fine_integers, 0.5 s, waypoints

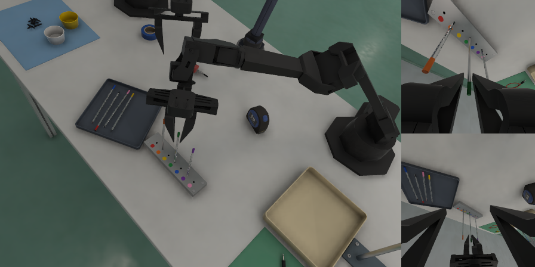R 311 -78 167, 40 36 -84, -68 74 0, 66. L 502 96 144, 42 28 -87, -55 83 0, 13. Camera 785 295 713, -48 -25 -84, -63 77 14
31133,-7789,16697,-9440,24207,2754,6587,50223,9638,14373,-7559,25217,2092,1274

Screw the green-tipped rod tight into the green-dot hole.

31130,-7790,16681,-9442,24209,2751,6583,50188,9713,14102,-7139,25375,2193,0
